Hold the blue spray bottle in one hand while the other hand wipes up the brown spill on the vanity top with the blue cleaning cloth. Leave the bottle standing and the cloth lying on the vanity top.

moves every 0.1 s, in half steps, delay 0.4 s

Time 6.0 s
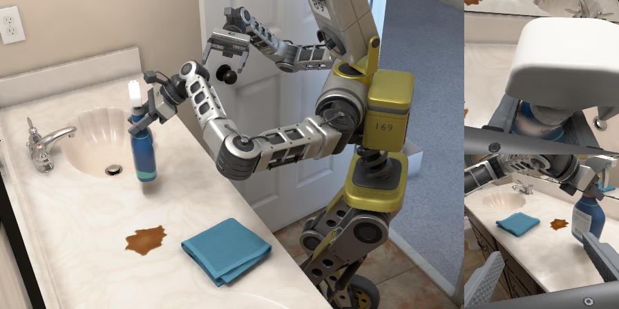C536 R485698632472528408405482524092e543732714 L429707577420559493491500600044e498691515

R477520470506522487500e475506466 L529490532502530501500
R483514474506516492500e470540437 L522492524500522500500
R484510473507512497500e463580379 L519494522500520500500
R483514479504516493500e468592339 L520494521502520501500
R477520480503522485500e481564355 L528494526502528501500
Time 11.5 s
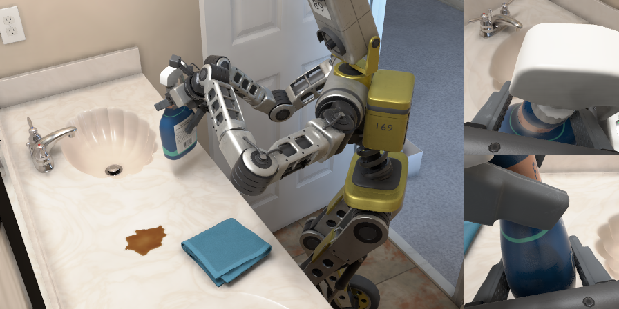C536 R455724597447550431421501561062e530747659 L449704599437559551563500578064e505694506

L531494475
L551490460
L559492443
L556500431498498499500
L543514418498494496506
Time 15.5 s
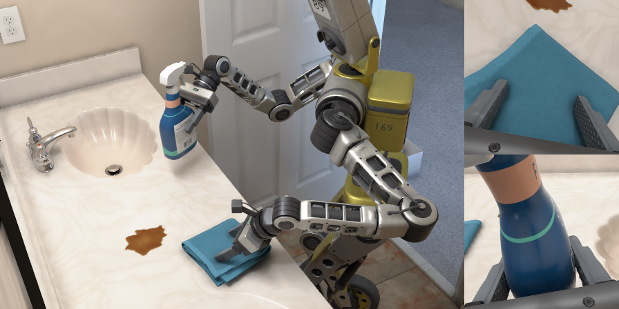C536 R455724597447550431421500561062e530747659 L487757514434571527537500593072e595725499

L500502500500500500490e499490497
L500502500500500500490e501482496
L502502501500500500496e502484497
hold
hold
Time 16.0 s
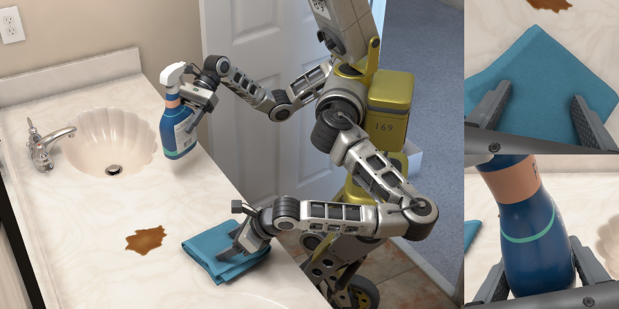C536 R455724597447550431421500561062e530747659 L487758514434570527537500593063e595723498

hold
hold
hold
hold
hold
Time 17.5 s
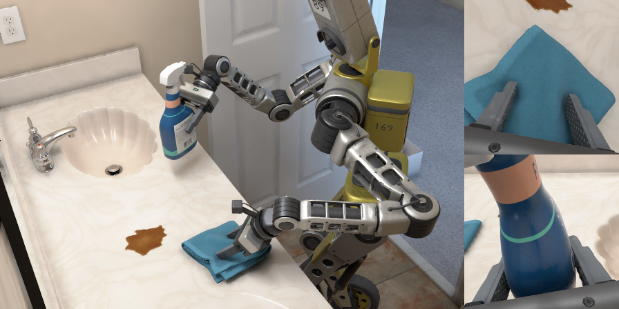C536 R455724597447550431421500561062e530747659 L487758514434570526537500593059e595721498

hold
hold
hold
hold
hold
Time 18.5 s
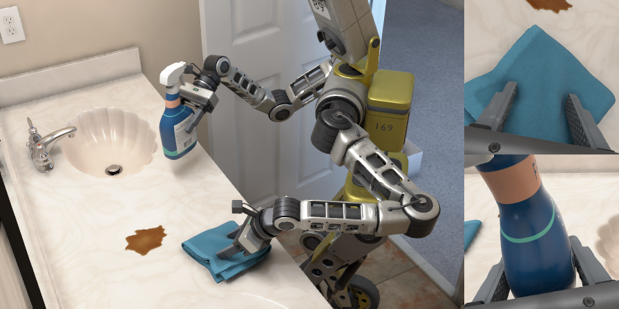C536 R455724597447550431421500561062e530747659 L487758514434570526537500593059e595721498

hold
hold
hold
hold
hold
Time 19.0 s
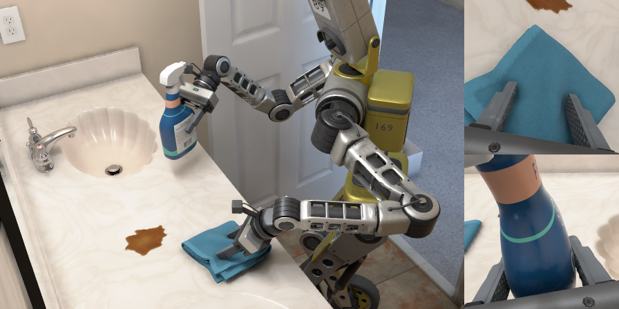C536 R455724597447550431421500561062e530747659 L487758514434570526537500593059e595721498

hold
hold
hold
hold
hold
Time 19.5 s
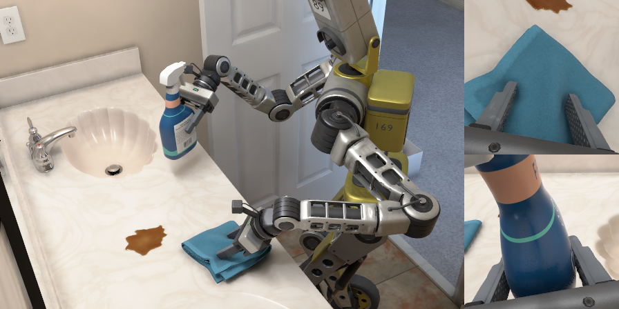C536 R455724597447550431421500561062e530747659 L487758514434570526537500593059e595721498

hold
hold
hold
hold
hold
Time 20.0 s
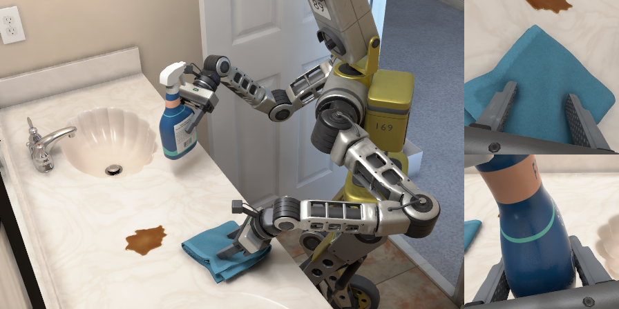C536 R455724597447550431421500561062e530747659 L487758514434570526537500593059e595721498

hold
hold
hold
hold
hold
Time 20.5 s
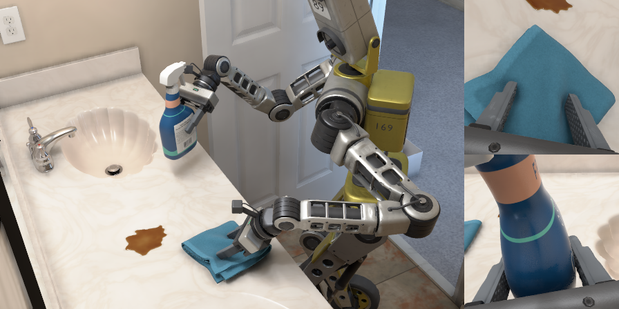C536 R455724597447550431421500561062e530747659 L487758514434570526537500593059e595721498

L500502500499500497490
L500502500499500497490e499488494
L502502501500500500495e499484497
L502502501500500500500
hold
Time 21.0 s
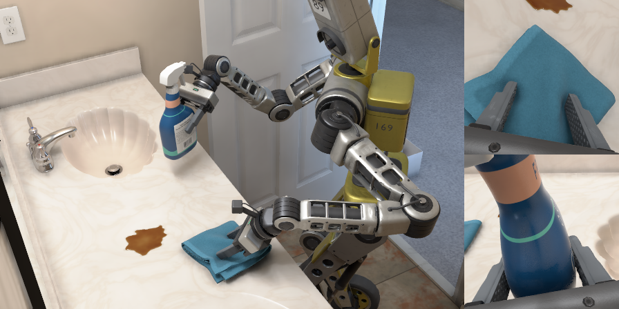C536 R455724597447550431421500561062e530747659 L487758514434570526537500593049e595721498

hold
L500500500501500498490
L500500500501500498490
L500502500500500500496e502486497
hold
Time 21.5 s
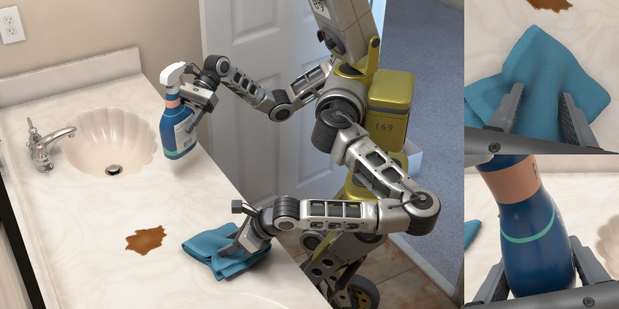C536 R455724597447550431421500561062e530747659 L487758514434570526537500593044e595719497

L502502501500500500497
hold
L502502501499500497490
L500502500499500497490e501490496
L500502500500500500495e498482496
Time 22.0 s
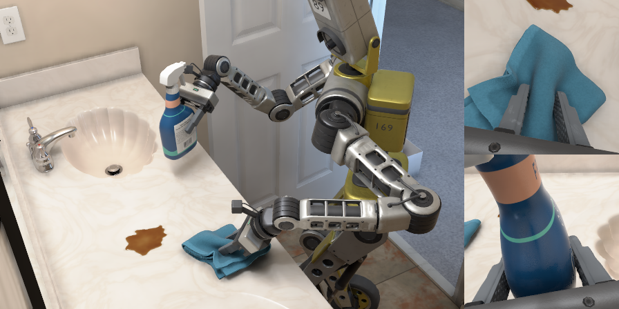C536 R455724597447550431421500561062e530747659 L487758514434570526537500593028e595717497

Le497488498
hold
hold
L502502501501500498491
L502502501501500498491
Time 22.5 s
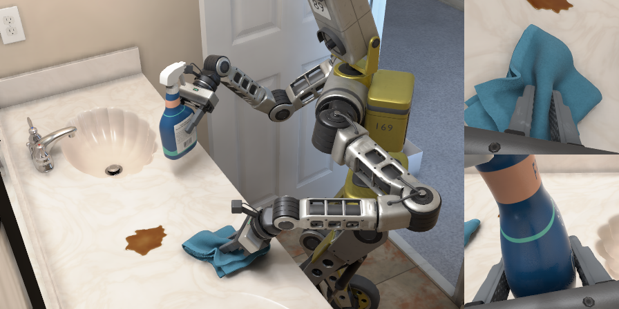C536 R455724597447549431421500561062e530747659 L487758514434570526537500593019e595715496

L501502498498500499492
L500502500498500499492
L502502501500500500492
hold
hold
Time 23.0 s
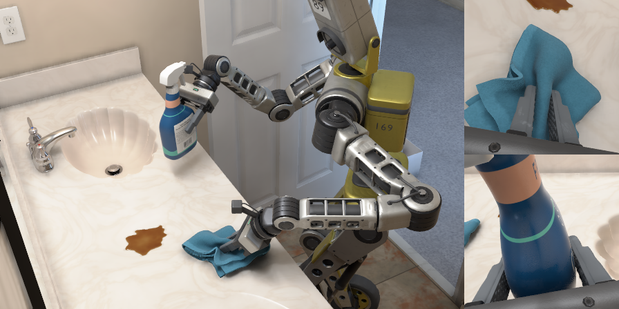C536 R455724597447550431421500561062e530747659 L487758514434571526537500593015e595715496

hold
L500492500
L498480499
L486466496501498498500
L467460492500492500500
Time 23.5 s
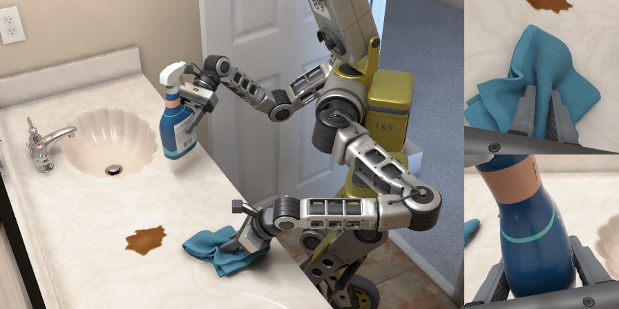C536 R455724597447550431421500561062e530747659 L487758514434570526537500593015e595715496

L435472483501484503500e442488468
L407488474501476506500e419496463
L393496469501472506500e402494463
L393498469499470504500e400492469
L393498469499470504500e397492477
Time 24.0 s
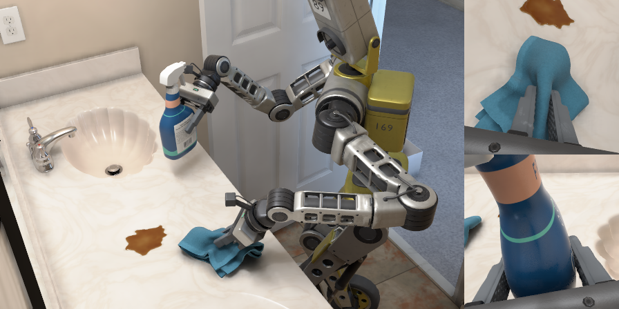C536 R455724597447549431421500561062e530747659 L479751512433570522532500595015e588712492

L394496468501470506500e399494486
L399496468499472504500e401494494
L406496471499474504500e408496501
L428496478499478504500
L455498484499484504500
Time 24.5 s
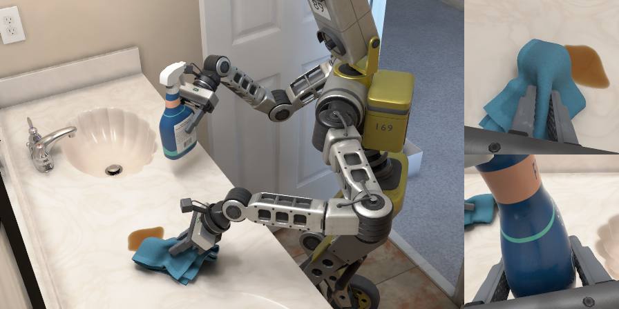C536 R455724597447550431421500561062e530747659 L451750504427568506507500600015e561710485

L479498491
L496498495
hold
L503498499500498500500
hold
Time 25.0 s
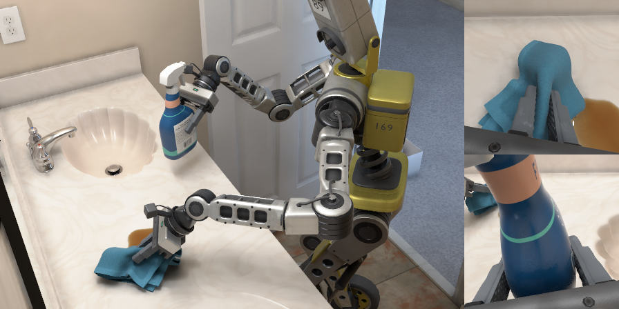C536 R455724597447550431421500561062e530747659 L434750499425566494492500600015e545709486

L500500500
L499504504
L501512510
L499524519
L500534529
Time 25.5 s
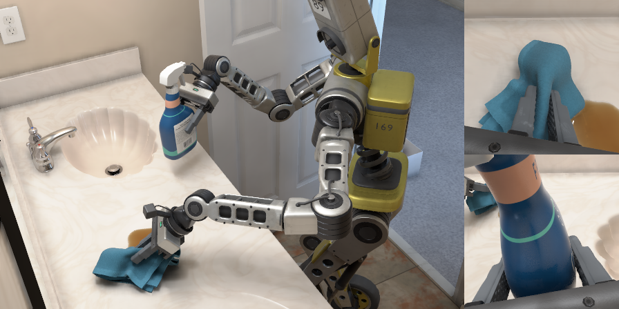C536 R455724597447550431421500561062e530747659 L434750499425566494492500600015e545709486

L498530539
L496522550
L496512560501498498500
L496506567
L497506570499498497500
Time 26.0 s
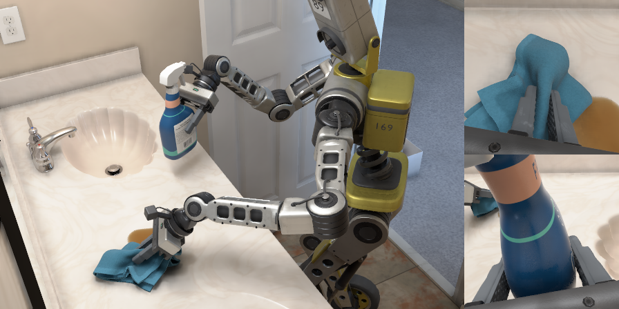C536 R455724597447550431421500561062e530747659 L433756505425566494492500600015e542708486

R502496501 L497506570
L495504569
L494504570
L494506573
L496504572
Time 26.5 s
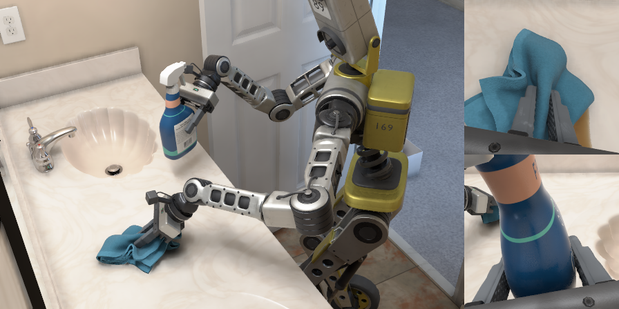C536 R455724597447550431421500561062e530747659 L432757523425566493492501600015e533707488

L498504568
L504506563502498497500
L523506542
L541504518
L539506481
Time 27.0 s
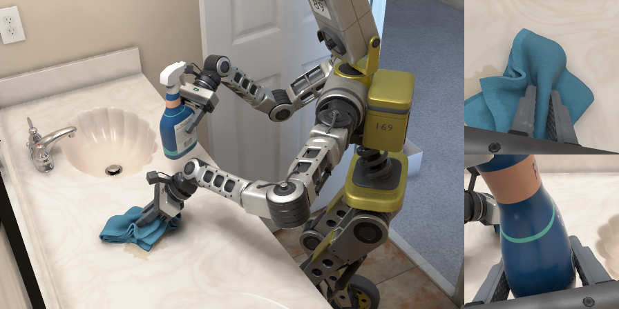C536 R455724597447550431421500561062e530747659 L431757541425566493492501600015e521706494

L526506450
L514506432
L511504426499498497500
L508504423
L508504423e556508485
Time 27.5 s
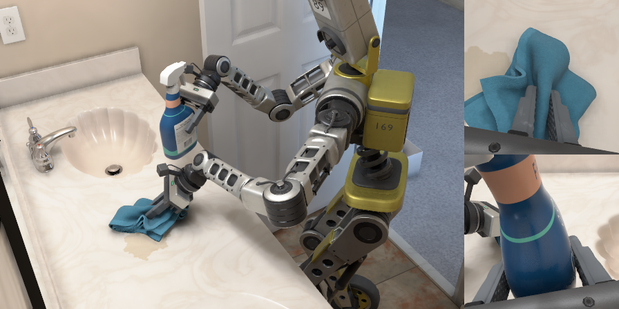C536 R455724597447549431421500561062e530747659 L437757542425566494492499600015e524707492

L508502423e551512488
L508502423
L508504423
L509504425
L522502435498502499500
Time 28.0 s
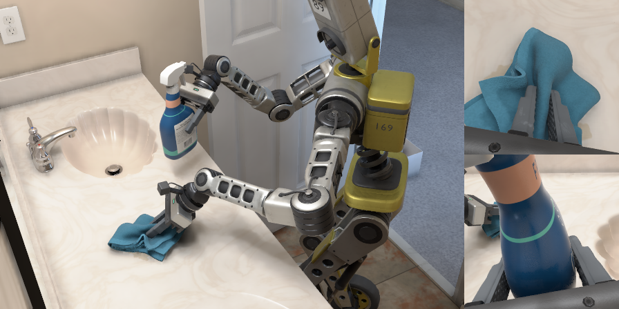C536 R455724597447550431421500561062e530747659 L439757524426567494492499600015e539708487

L538502451498508499500
L563500477499516497500e577502496
L585500499501522496500e591500501
L595500513501526496500e597494507
L597500517499528494500
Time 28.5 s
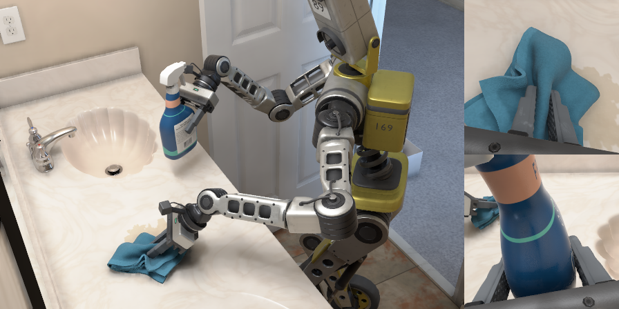C536 R455724597447550431421500561062e530747659 L443757508425567496495500600015e551709485

L597500517499530494500
L595500516499530497500
L593500516499528497500e587486532
L585500516499526497500
L563498513499522497500
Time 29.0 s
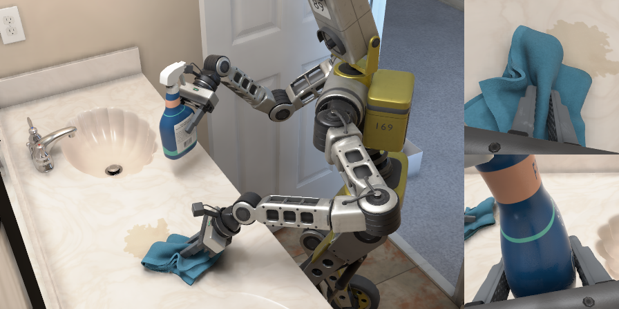C536 R455724597447550431421500561062e530747659 L467757510429569512517500599015e575706487

L540498508499516497500
L521500504
hold
hold
hold
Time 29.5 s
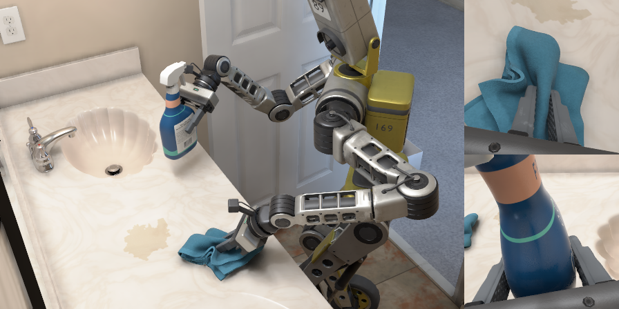C536 R455724597447550431421500561062e530747659 L486757513434571525535500594015e593704495

L500502500500504500540
hold
hold
hold
L502492501500500500503
